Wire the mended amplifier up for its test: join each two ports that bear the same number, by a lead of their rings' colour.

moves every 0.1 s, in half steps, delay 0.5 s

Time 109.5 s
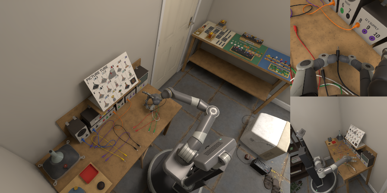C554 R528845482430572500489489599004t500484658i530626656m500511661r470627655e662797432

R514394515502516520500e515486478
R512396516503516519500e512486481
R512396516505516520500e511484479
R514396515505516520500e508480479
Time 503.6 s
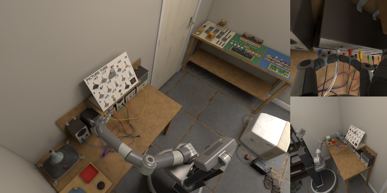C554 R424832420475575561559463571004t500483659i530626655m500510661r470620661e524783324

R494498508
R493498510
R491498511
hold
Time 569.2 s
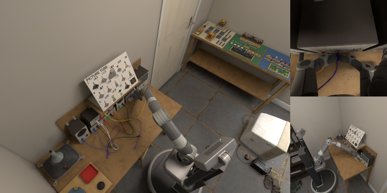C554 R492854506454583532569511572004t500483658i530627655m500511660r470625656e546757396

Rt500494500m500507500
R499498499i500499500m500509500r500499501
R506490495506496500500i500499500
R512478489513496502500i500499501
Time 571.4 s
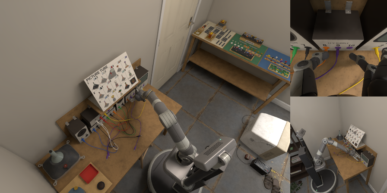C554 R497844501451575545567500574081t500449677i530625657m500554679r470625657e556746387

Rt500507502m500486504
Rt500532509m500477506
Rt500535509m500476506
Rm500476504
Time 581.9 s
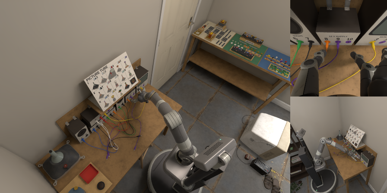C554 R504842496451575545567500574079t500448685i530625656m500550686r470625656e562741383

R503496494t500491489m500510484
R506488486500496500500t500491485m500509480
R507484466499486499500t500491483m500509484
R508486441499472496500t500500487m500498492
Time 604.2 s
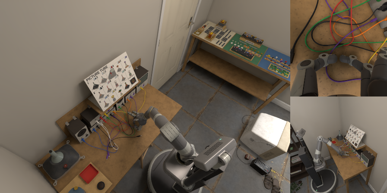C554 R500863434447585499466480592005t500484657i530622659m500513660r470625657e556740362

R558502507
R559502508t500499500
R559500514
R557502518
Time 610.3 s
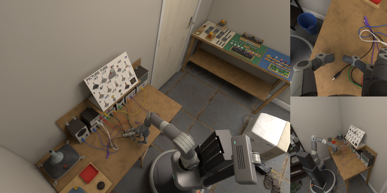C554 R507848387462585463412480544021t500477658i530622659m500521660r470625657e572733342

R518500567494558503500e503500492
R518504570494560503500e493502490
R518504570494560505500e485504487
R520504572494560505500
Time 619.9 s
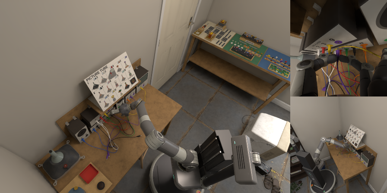C554 R452833445417556498547572551004t500483658i530626656m500510661r470626655e534761356

R493500507
R493500507
R493498507
R494500505
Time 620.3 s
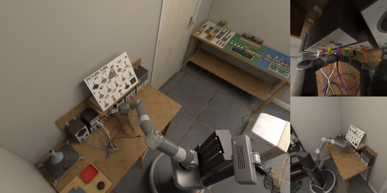C554 R450833446416554499546572552004t500483658i530626656m500510661r470626655e533762357

hold
hold
R496500504
R494500505
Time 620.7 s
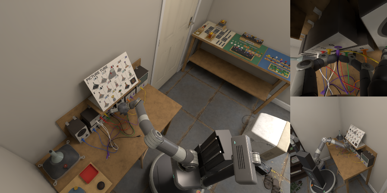C554 R449833448416554499546572552004t500483658i530626656m500510661r470626655e533763359

R493500507
R493500507
hold
hold
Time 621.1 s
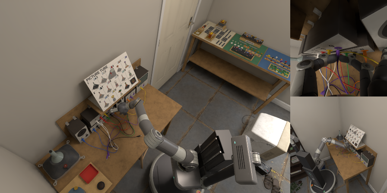C554 R448833448416554499546572552004t500483658i530626656m500510661r470626655e532764359

hold
R494500505
R493498507
hold
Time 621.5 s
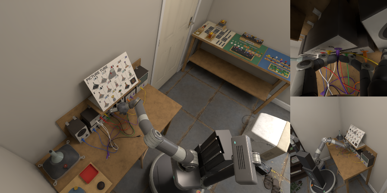C554 R448833449416554499546572552004t500483658i530626656m500510661r470626655e532764360

R493500507
R493500507
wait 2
R491500508
R490500509
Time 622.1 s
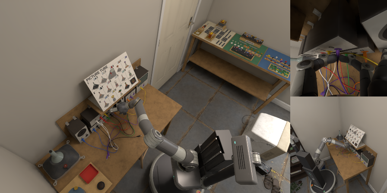C554 R448833449416554499546572552004t500483658i530626656m500510661r470626655e532764360

hold
R493500507501500501500r500499501
hold
hold
R497500506t500517489m500472480
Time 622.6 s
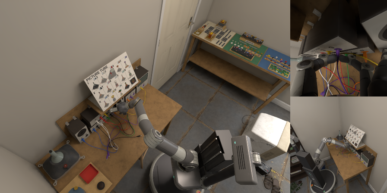C554 R447833449416554499546572552004t500483658i530626656m500510660r470626655e532765360

R497500503t500506496m500489494
R499500501t500499500m500501500
R500500500t500498500m500502500
R507500496t500496500m500504500e499500496
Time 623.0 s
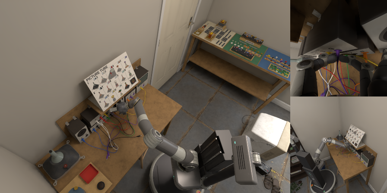C554 R447833449416554499546572552004t500483658i530627655m500510661r470626655e532765360

R513498488t500495500m500505500
R525496480t500492500m500510500
R538494473t500496500i500499501
R548488475
R552484477i500499501r500499501
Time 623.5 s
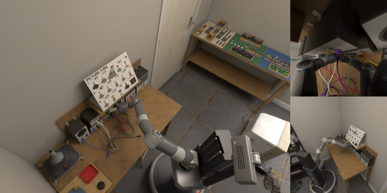C554 R447833449416554500546572552006t500482658i530626655m500511661r470625656e532765360

R552480482
R544480489
R533484494m500500499
R520490498
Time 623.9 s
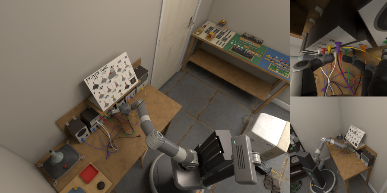C554 R454832445416554500545572552021t500476658i530626656m500520661r470625656e534761356

R510496499e500500497
hold
R500500500
hold
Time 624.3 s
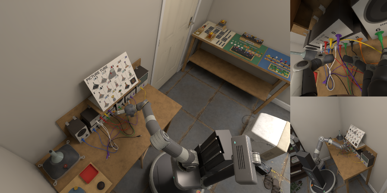C554 R464828442415553500545572552023t500476658i530625656m500522661r470625657e541753353

hold
R495500494 B500500498
R495500491500498500500 B500500495
R493500490 B500500491
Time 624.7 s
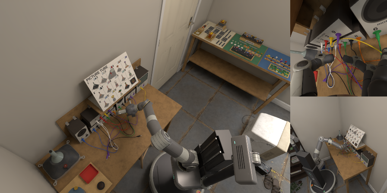C554 R466827441416554499545572553022t500476658i530625656m500522660r470625657e543752352

R492500488500498500500 B500500487
R489500483500496500500 B500500483
R487500477500496500500 B500500481
R483500472500494500500 B500500480
R476498465500492500500 B500500480
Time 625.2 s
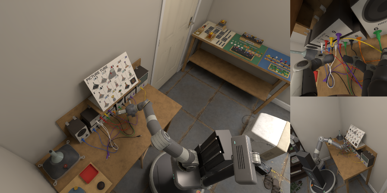C554 R466827441416554499545572552022t500476658i530625656m500522660r470625657e543752353

R473498462500492500500 B500500479
R475500461500494500500 B500500480
R475500461500492500500 B500500481
R475500461500492500500 B500500483
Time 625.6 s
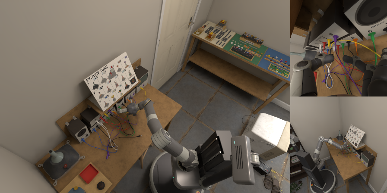C554 R468827445416554501547572551022t500476658i530625656m500522660r470625657e543751355

R478500464500494500500 B500500486
R480500467500494500500 B500500489
R481500471500494500500e496502487 B500500493
R485500478500496500500
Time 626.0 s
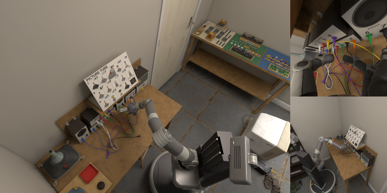C554 R469827446416554502547572551022t500476658i530625656m500522660r470625657e544750356

R488500481500496500500
R491498487
R493500493
R497500494
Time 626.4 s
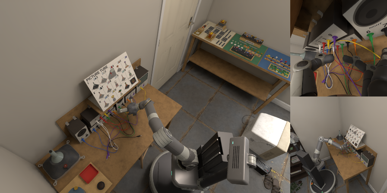C554 R469827445416554502547572552022t500476658i530625656m500522660r470625657e546749356

hold
hold
hold
R509492492501498499500t500501500i500499501m500499500
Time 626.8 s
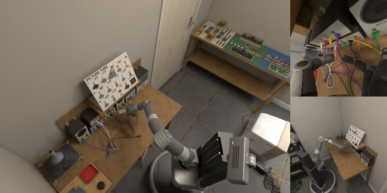C554 R466827442416554500546572553022t500476658i530625656m500522660r470625657e545749354

R518484481503492497500t500503499i500496503m500496499r500497503
R525478456510478493500t500501500i500499501m500498500r500500501
R523480430517464489500i500501499m500500501
R516484414523454487500r500501499
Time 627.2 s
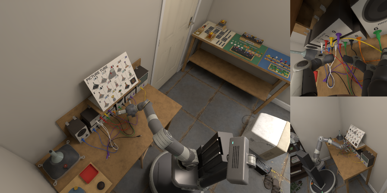C554 R466827441416554500546572553022t500476658i530625656m500522660r470625657e545749354

R508492411526448487500m500501500
R501500412526444490500
R497504414526442493500r500502498e514492492
R491508419527442494500
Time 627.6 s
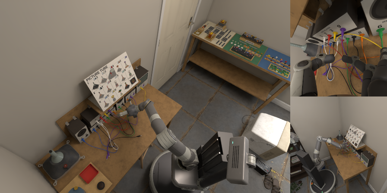C554 R470824434418557493541567562019t500477658i530623658m500519660r470624658e550745352

R486510423527442497500
R485514430525442501500
R482516433522442504500r500503497
R477520437521442505500
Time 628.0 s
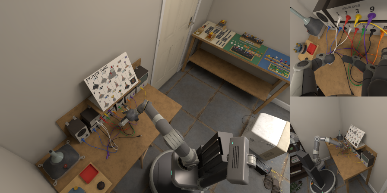C554 R472823414429566476517549585020t500477658i530625657m500520660r470623659e560739349

R476522441521442508500
R474526445519444509500
R470526446518444511500
R467530452518442514500e459528505
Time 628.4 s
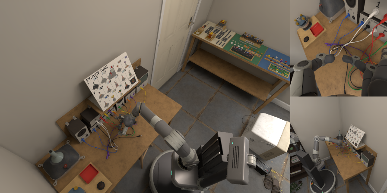C554 R470825398443573462477530593020t500477658i530625657m500520660r470623659e561738348

R465532456515442513500
R462538459514442515500
R456540461511444515500
R456546464508448514500
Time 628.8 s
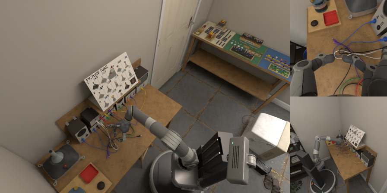C554 R465831384457577452438513577020t500477658i530625657m500520660r470622659e557741349

R459548470505452514500
R471538478504468510500
R484528485503484506500
R495512491
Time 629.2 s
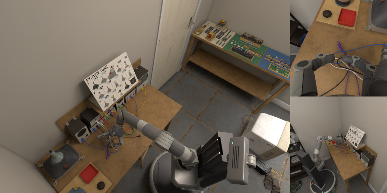C554 R457838374472579445409498542020t500477658i530625657m500520660r470622659e547748351

R499504499
hold
hold
hold
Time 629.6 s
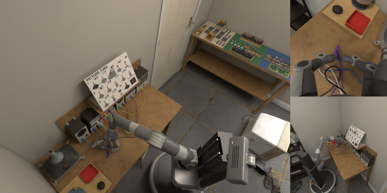C554 R449848368484579441401489513020t500477658i530625657m500520660r470622659e537758355

hold
hold
hold
R501500501
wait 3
R500504494500502500500t500499500m500501500
R498510489500506500500
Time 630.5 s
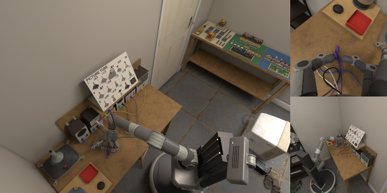C554 R449849367483579441401488512020t500477658i530625657m500520660r470622659e536759355

R495518477500512500500e500496473
R496526469500518500500
R495534459500522500500
R496538460500522500500
R496542469500516500500
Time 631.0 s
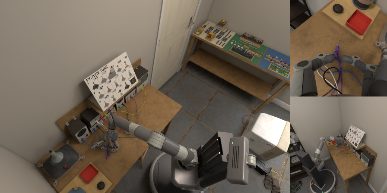C554 R449849367483579441401488512020t500477658i530625657m500520660r470622659e536758355

R497542481500510500500
R498532491
R500520497
R500508500
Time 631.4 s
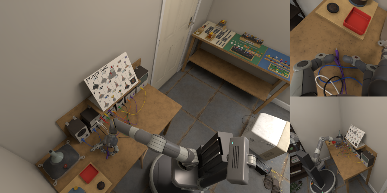C554 R448855360476579443404488525022t500476658i530625657m500521660r470622659e537757348

hold
hold
Rt500504501m500495500r500502498
hold
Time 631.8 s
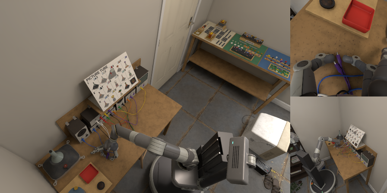C554 R447863356471579446406489533022t500476658i530625657m500521660r470622659e536758344

Rt500504501m500495500
Rt500503501m500495500
Rt500503501m500495500
Rm500495500
Rt500498501m500499500
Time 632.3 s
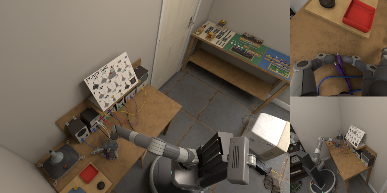C554 R447864356471579446406489533020t500477657i530625657m500521660r470622659e536758344

Rt500502499i500498502m500495497r500502498
Rt500505498i500493506m500491495r500498502
R500506500t500507497i500493506m500488494r500494505
Ri500492506r500491507
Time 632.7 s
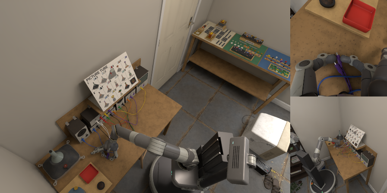C554 R447864356471579446406488533009t500481657i530625657m500514660r470622660e536758344

Rt500507497i500492506r500490508
Ri500492506m500490495r500490507
Ri500492505r500491506
Rt500507497i500492505r500491506
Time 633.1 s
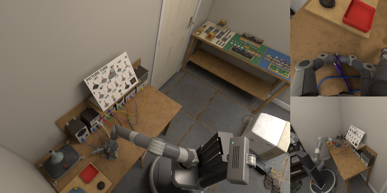C554 R447864356471579446406488533006t500482657i530623659m500511659r470621660e536758344

Ri500492505m500489494
Ri500492505
R502504493t500508496i500492504
R502500487499498496500
